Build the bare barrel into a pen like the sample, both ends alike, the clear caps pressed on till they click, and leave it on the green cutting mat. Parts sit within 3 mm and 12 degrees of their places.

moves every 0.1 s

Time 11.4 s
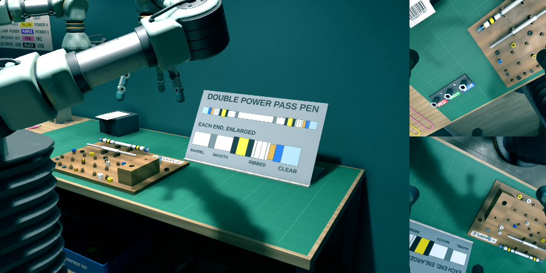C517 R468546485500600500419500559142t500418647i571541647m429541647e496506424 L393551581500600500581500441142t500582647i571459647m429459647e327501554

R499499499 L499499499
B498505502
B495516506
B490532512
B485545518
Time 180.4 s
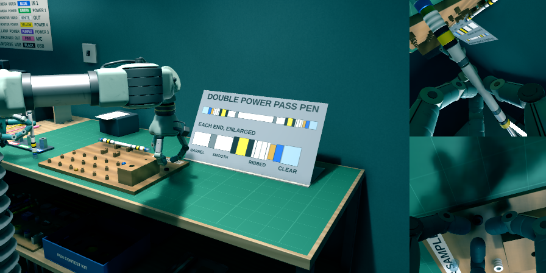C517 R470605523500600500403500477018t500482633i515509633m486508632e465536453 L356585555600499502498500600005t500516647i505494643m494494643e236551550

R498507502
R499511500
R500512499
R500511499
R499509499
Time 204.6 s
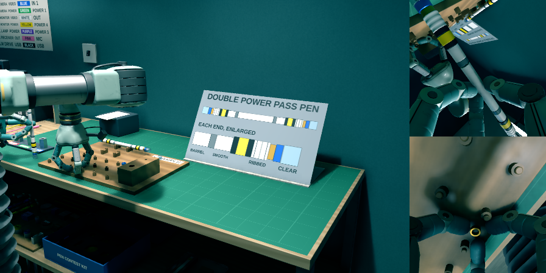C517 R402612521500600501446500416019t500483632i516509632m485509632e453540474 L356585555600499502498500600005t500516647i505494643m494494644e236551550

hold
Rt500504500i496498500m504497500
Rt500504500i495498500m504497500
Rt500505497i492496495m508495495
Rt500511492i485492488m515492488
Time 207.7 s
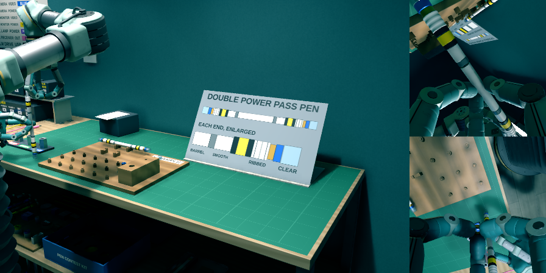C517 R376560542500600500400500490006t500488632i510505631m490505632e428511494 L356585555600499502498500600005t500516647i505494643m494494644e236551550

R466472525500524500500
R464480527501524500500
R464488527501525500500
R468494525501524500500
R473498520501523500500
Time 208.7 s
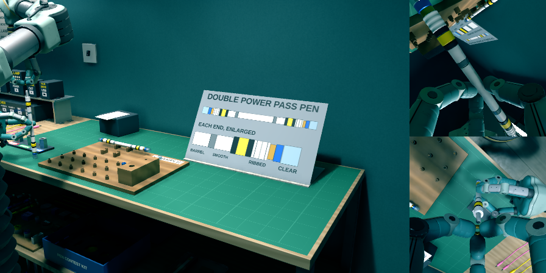C517 R357554556500600501407500537006t500488632i510505631m490505632e403507503 L356585555600499502498500600005t500516647i505494643m494494644e236551550

R499504500
R498509501
R498512500
R500510499
R501507498
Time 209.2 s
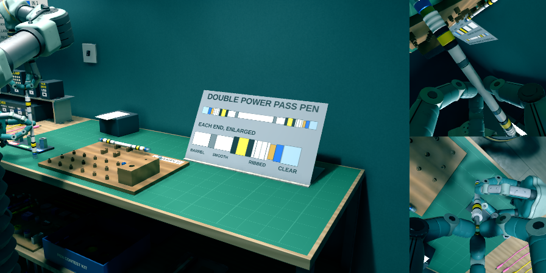C517 R357557557500600501407500536006t500488632i510505631m490505632e403509504 L356585555600499502498501600005t500516647i505494643m494494644e236551550

R501506499
R501510499
R500514499
R500513498
hold
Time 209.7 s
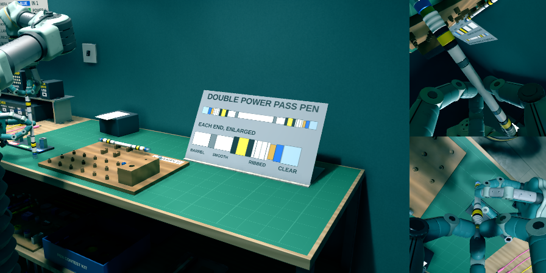C517 R357562557500600501407500536006t500488632i510505631m490505632e404513505 L356585555600499502498500600005t500516647i505494643m494494644e236551550

hold
hold
hold
Rt500503499i496498498m503498498
R501498499t500499500i499500500m501500500
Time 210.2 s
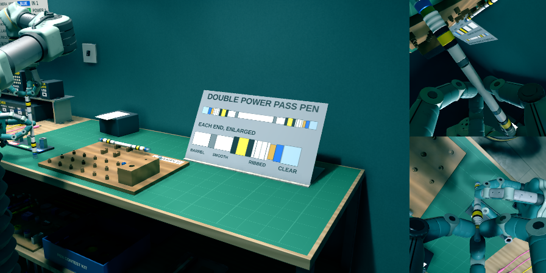C517 R357562557500600501407500536006t500488632i510505632m490505632e404513505 L356585555600499502498500600005t500516647i505494643m494494644e236551550

R501496499t500498500i501501500m499501500
R501494499t500497500i503502500m497502500
R500486498500497500500t500496500i504502500m496502500
R503477497500494500500i504502500m496502500
R517472493500490500500t500497500
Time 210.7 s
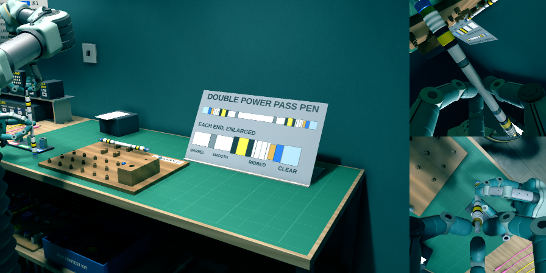C517 R357558557500600501406500533015t500484632i514507632m487508632e404511504 L356585555600499502498501600005t500516647i505494643m494494644e236551550

R534474488500488500500i502501501m498501501
R551485483500487500500i501501501e542494482
R559498481500487500500
R561513480500487500500
R559524481499487500500t500500501
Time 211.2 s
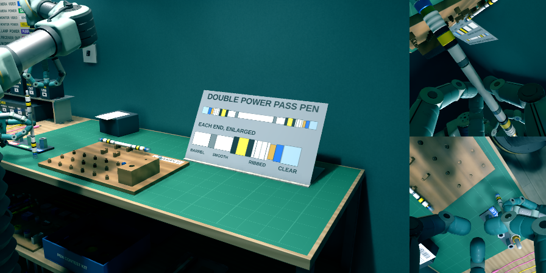C517 R378555551500600501401500515018t500483632i515508632m485508633e420508497 L356585555600499502498500600005t500516647i505494643m494494644e236551550

R556531481499487500500
R554535482499488500500
R554536482500488500500
R554537482500487500500
R554537482500487500500
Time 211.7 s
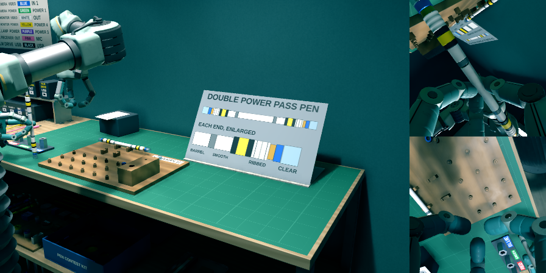C517 R401570544499600500400499497018t500483633i515508632m485508633e439517487 L356585555600499502498500600005t500516647i505494643m494494644e236551550

R554537482500487500500
R554537483500487499500
R554537483500487499500
R552538483500487499500
R551540483500488500500
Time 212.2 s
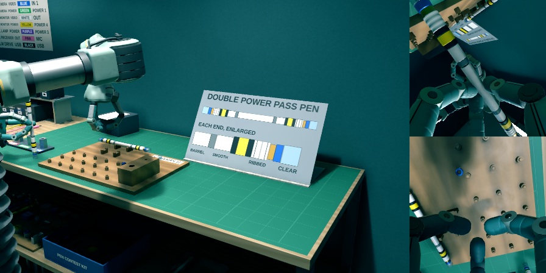C517 R423586537500600500402500478018t500483633i515508632m485508633e452525475 L356585555600499502498500600005t500516647i505494643m494494644e236551550

R546544485500488500500
R539547487500489500500
R527543491
R516535494
R507521497
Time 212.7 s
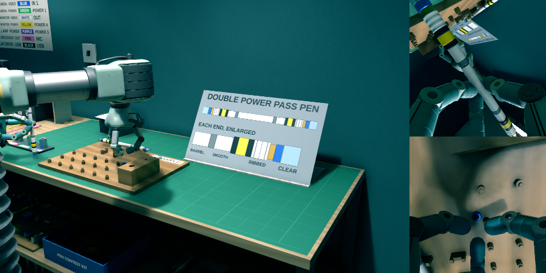C517 R436604534499600500406499467018t500483633i515508632m485508633e458536467 L356585555600499502498500600005t500516647i505494643m494494644e236551550

hold
hold
hold
hold
hold
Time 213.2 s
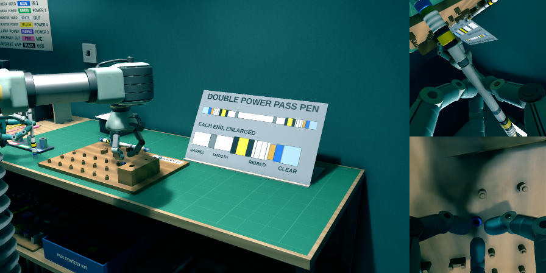C517 R436605533500600500406500467018t500483633i515508632m485508633e458537467 L356585555600499502498500600005t500516647i505494643m494494644e236551550

hold
hold
R499499500
hold
hold
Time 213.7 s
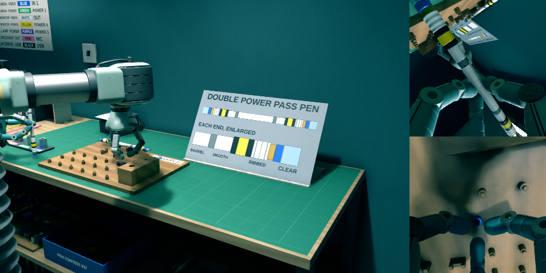C517 R436605534500600500406500467018t500483633i515508632m485508633e458537467 L356585555600499502498500600005t500516647i505494643m494494644e236551550

hold
hold
R499504500
R499509501
R499514501
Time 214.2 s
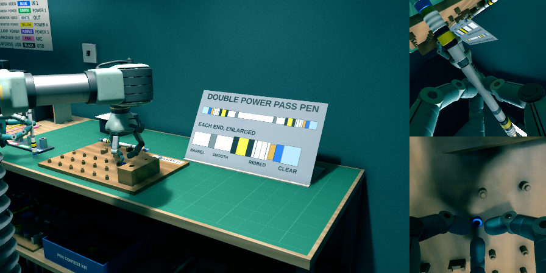C517 R436607534500600500406500467018t500483633i515508632m485508633e458538467 L356585555600499502498500600005t500516647i505494643m494494644e236551550

R499515501
R500514500
R500511499
R500506499
hold
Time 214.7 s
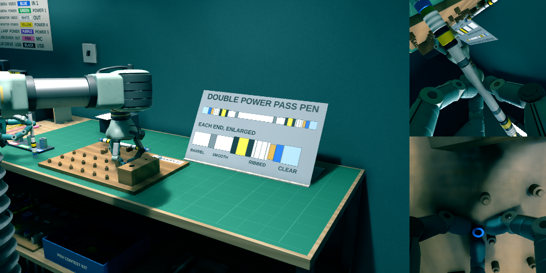C517 R436612534500600500406500467018t500483633i515508632m485508633e457541468 L356585555600499502498500600005t500516647i505494643m494494644e236551550

hold
Rt500504500i497498500m504498500
R500501499t500505500i496498500
R500502499m504498500
Rt500502499i496498498m504498498
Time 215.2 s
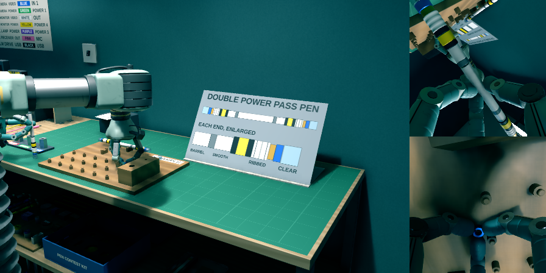C517 R436612535500600500406500467011t500487633i512507633m488507633e457541468 L356585555600499502498500600005t500516647i505494643m494494644e236551550

R500502498t500506495i491495493m509494493
Rt500509493i486492489m514492489
Ri488493491m512493491
Rt500507496
Ri489494492m511494492
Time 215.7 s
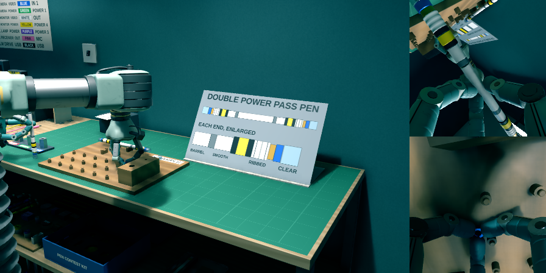C517 R435612535500600500406500467008t500488631i511506631m489506631e457542468 L356585555600499502498500600005t500516647i505494643m494494644e236551550

hold
R500499498i489494493
R500494498
R500486498m511495493
R498474499t500506496i490494493m510495493
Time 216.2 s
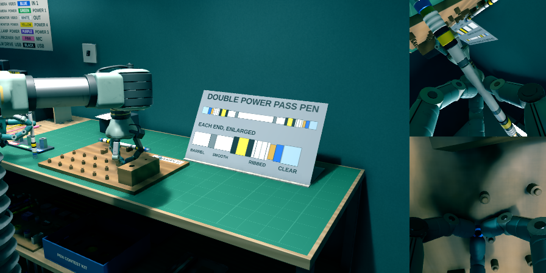C517 R435610534500600500406500467008t500488631i511506632m489506631e458541468 L356585555600499502498500600005t500516647i505494643m494494644e236551550

R493463501i490495493
R480455505500504500500i491495493m509495493
R466452509500507500500t500505497m509496494
R455453512500511500500m508496494
R449454513500513500500i491496494
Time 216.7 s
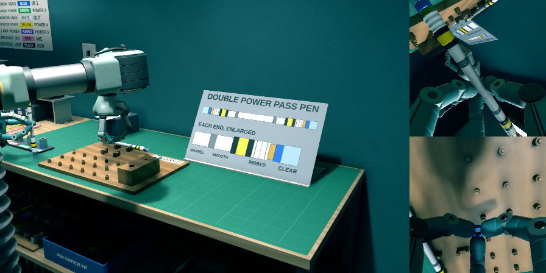C517 R425592538500600500403500475008t500488631i511506632m489506631e455531472 L356585555600499502498500600005t500516647i505494643m494494644e236551550

R447455514500514500500
R447456514500515500500i492496494
R447456514500515500500
R447456514500515501500
R447456514500514501500
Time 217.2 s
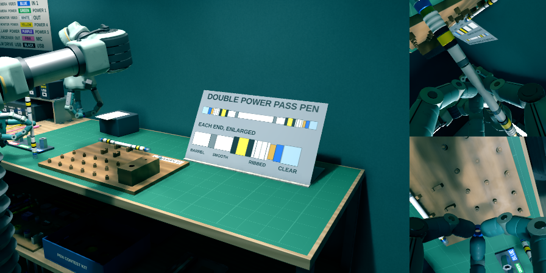C517 R402574544500600501400500496008t500488631i511506632m489506631e443521484 L356585555600499502498500600005t500516647i505494643m494494644e236551550

R447456514500514501500
R447456514500514500500
R446457514500514500500
R444462515500514500500
R441468515500514501500
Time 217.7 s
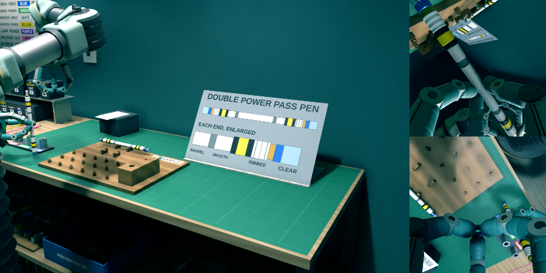C517 R380557550500600500401500516008t500488631i511506632m489506631e426510495 L356585555600499502498500600005t500516647i505494643m494494644e236551550

R441478516501514501500
R443486515501514501500
R451494513501514500500
R461499510500512500500
R476501505500508500500
